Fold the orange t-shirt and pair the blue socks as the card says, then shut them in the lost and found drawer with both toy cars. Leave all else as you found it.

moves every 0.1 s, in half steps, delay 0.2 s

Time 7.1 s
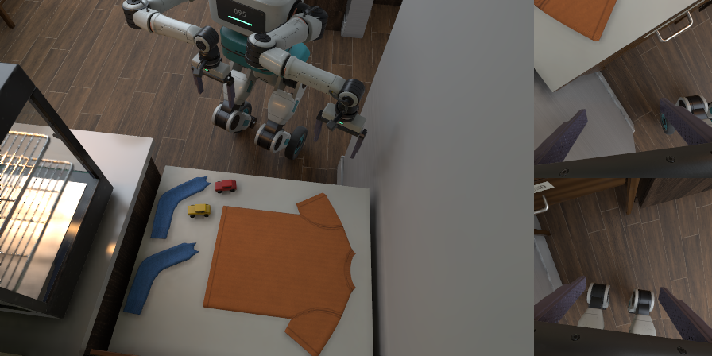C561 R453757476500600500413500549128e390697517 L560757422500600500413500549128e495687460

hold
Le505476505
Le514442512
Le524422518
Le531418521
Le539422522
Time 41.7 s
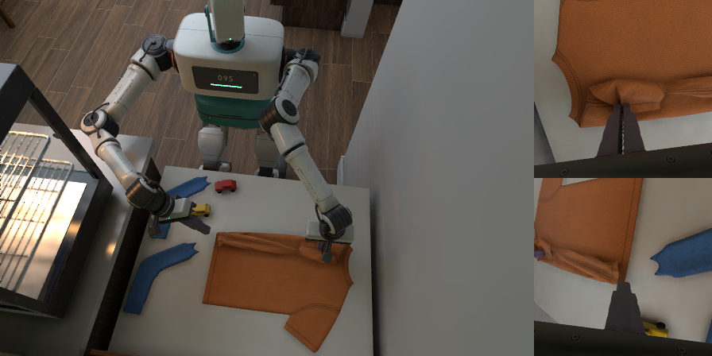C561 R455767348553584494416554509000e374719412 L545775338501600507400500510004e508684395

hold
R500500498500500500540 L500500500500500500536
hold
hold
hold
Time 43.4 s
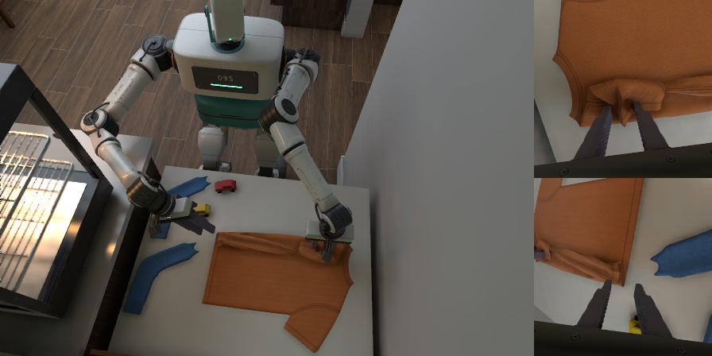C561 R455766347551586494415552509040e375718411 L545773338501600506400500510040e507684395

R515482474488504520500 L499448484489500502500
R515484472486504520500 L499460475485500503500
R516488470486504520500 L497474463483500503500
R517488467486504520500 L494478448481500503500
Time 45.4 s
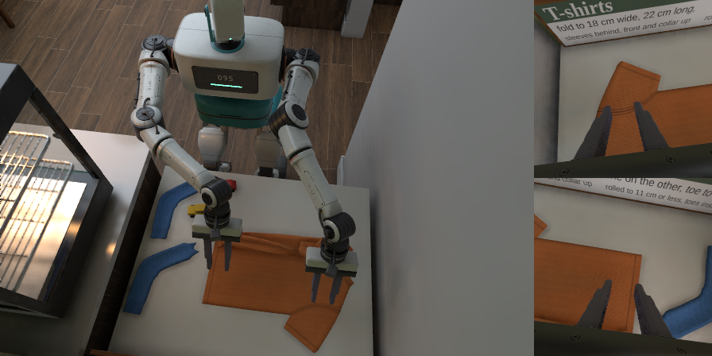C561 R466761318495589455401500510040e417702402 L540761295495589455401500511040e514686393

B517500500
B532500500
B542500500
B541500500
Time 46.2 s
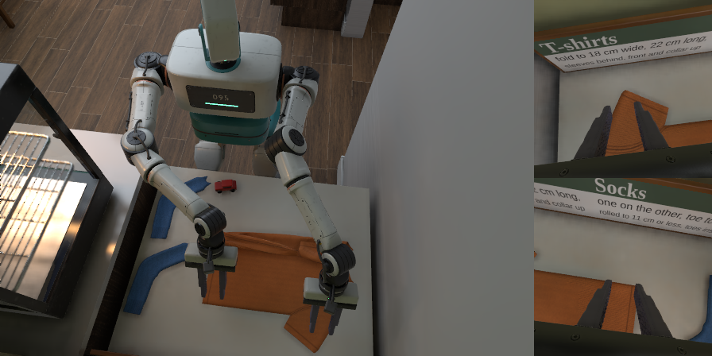C561 R464762297496590456401500510040e415702383 L538762274495589455401500511040e512686374

hold
hold
hold
hold
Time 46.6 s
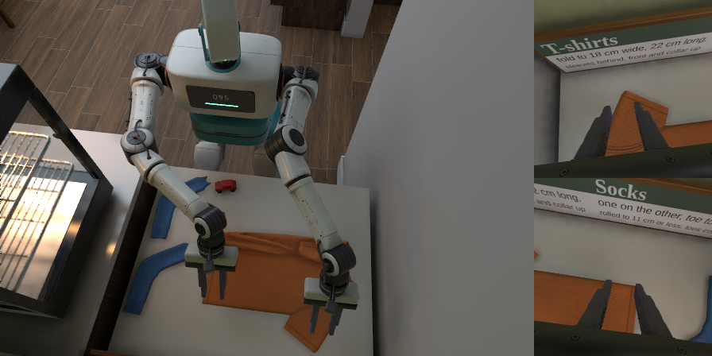C561 R464761298496589455401500510040e415702382 L538761275495589455401500511040e512686373

R498510498 L497510495
R497522495 L494522491
R497534495 L490532486
R495538493498502500497 L487538483500500500497
R493542493 L485540481
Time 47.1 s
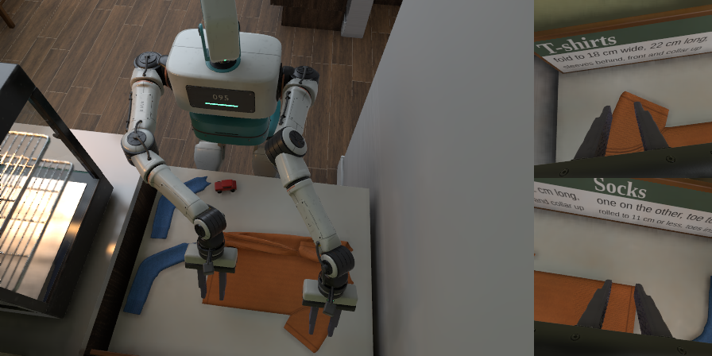C561 R463764297496589455400500510040e415704382 L537764274495589455401500511040e512690372

R493540493 L487540481500500500497
R495532493 L491532484
R499522496 L494522489498502500500
R498510498 L497510495
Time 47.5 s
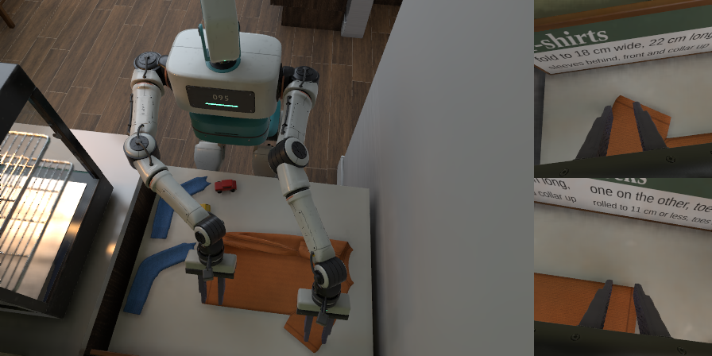C561 R462772296495589455401500511037e415708382 L534772270495589455401500511037e515696370

L498502500500500500500
L498500500
hold
hold
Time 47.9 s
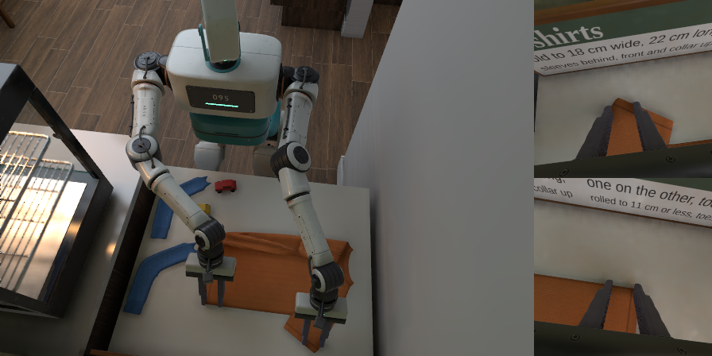C561 R462775295495589455401500511037e416709382 L534775269495589455401501511037e516699370

hold
R500502500 L500502500
R500504498 L500504498
R500506498
R500506498
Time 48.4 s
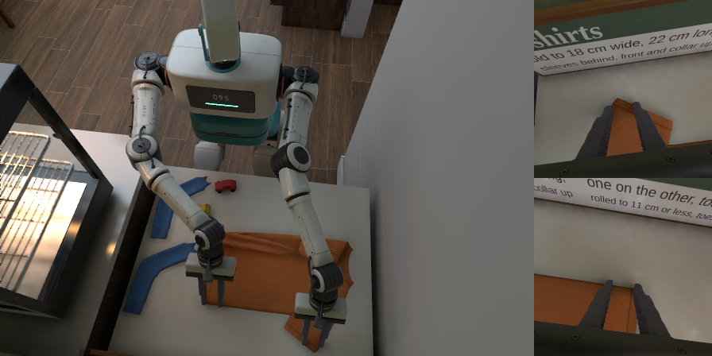C561 R462775295495589455401500511037e416709382 L533775269495589455401501511037e516699370

R498504498 L500502498
R498504498
R500504498 L500504500
L498502500
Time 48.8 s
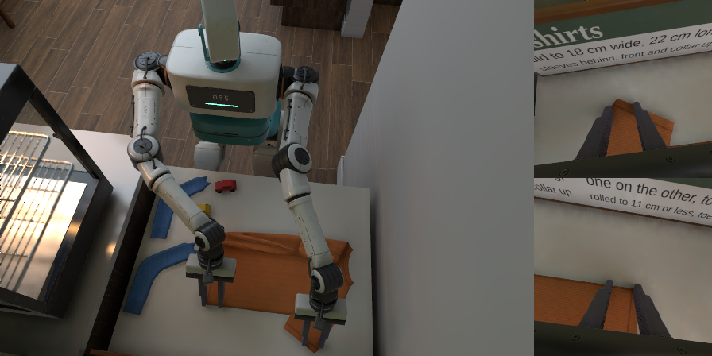C561 R462777294495589455401500511037e416710382 L534776268495589455401501511037e517700369

L498504498
R500504498 L499504496
L501504496
L500506498
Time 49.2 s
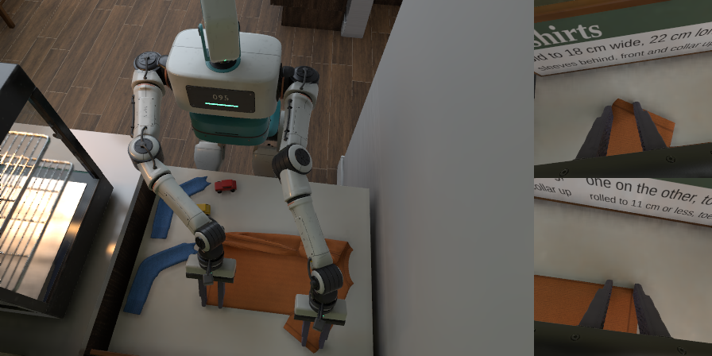C561 R462777294495589455401500511037e417710382 L533776268495589455401501511037e517701369

R500506500 L500506498
hold
L500506500
hold
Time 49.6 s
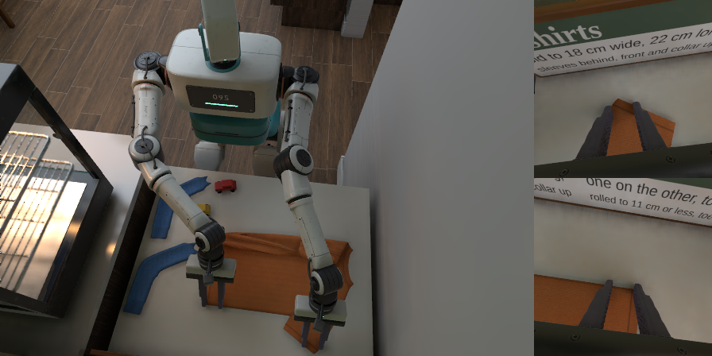C561 R462777294495589455401500511037e417710382 L533777267495589455401501511036e518702369

R500506498
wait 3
L500508500
L500508498
hold
R500506500500502498494 L500508500500500500495
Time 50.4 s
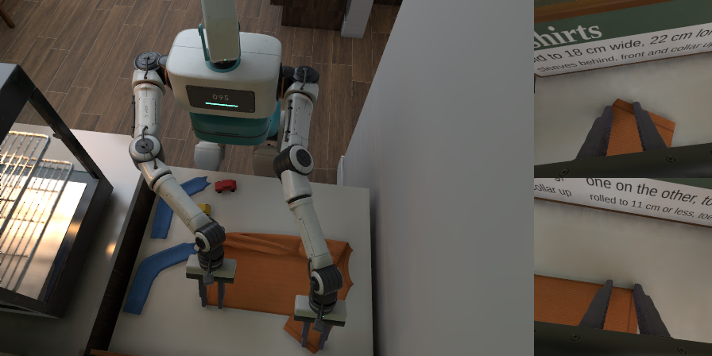C561 R462777294495589455401500511037e417710382 L533777267495589455401501511036e518702369

hold
R500508498 L500510500
hold
R500506500 L502510500502500500497
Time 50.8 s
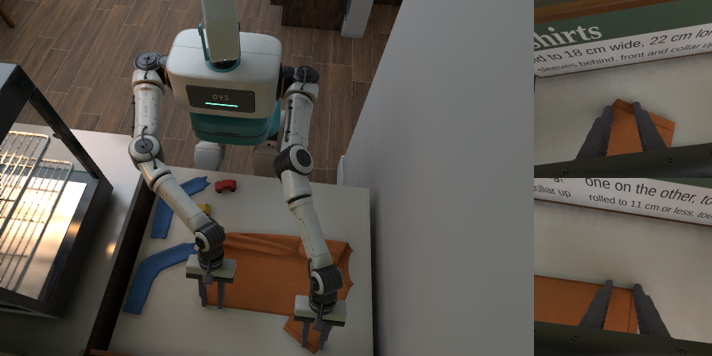C561 R462777294495589454401501512037e417710382 L533777267495589454401501511036e518702369

hold
R500506500502500500494 L502510500500498498497
R502508498
R504506499500500500494 L502512500502500500493
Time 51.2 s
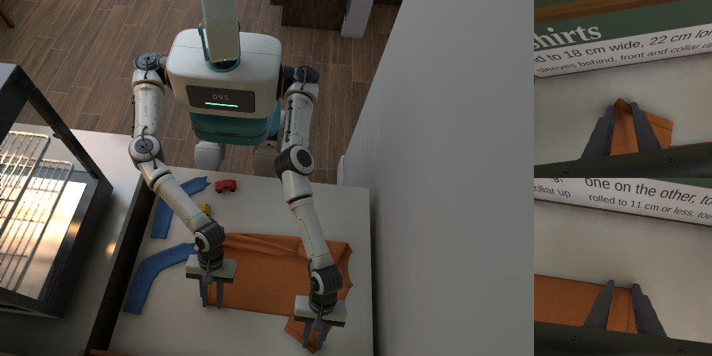C561 R462777294495589454401501512031e417710382 L533777267495589454401500512029e518702369

R506506499
R504508499500500500494 L502510500502500500494
R506508499
R504508499502500498495 L502510500500500498495
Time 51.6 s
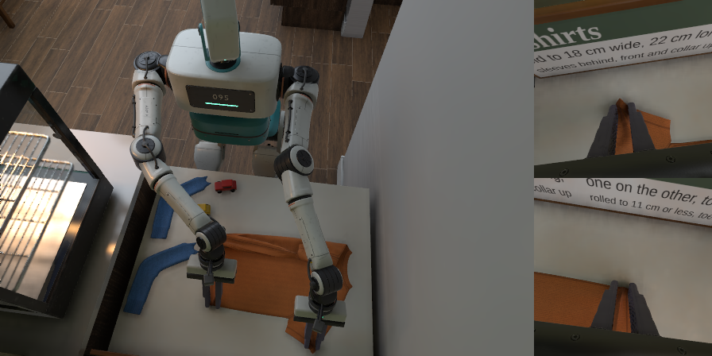C561 R462777294495589454401500512019e418711382 L533777267495589454401500511019e518702369

R504508499
R506508499500500500495 L502512500502500500495
hold
R506510499
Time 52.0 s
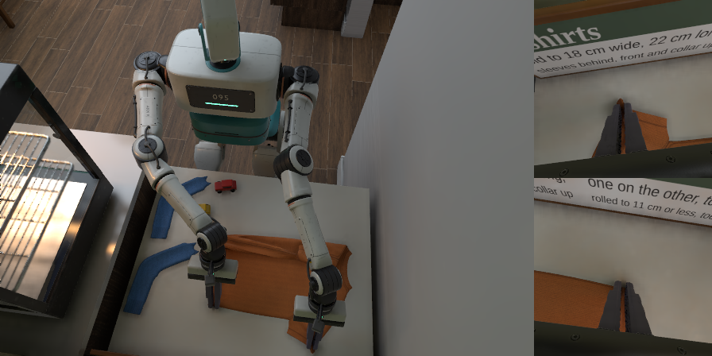C561 R463777294495589455401501512008e420711382 L533777267496589454401501511006e518702369

R506510499
R506508499
hold
R502510500
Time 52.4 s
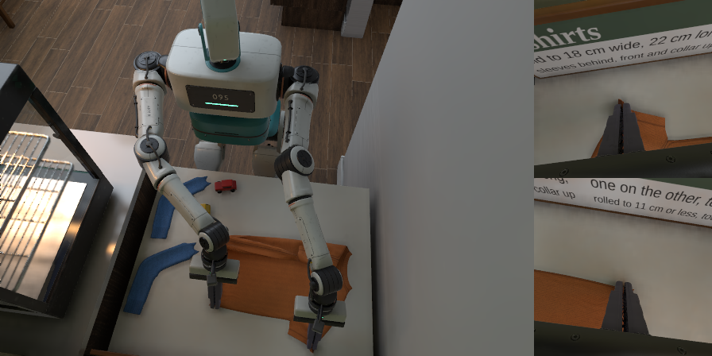C561 R464777293495589454401500512003e421711383 L533777267495589454401500512003e518702369

hold
R502510500
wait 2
R502506500 L504504503500500500500
R502504500498498500500 L504498503
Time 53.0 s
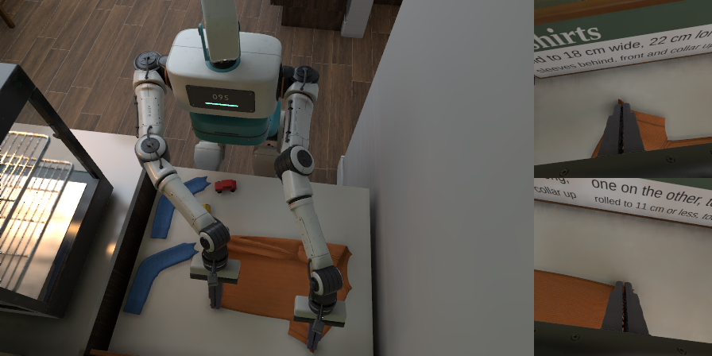C561 R464777293495589454401500512003e421711383 L533777267495589454401500512003e518702369

R502498502494498499500 L501488504498498500500
R499492504492500500500 L500478508496498499500
R497488504490500500500 L500472512496500499500
R499488506490500500500 L503474517496500499500
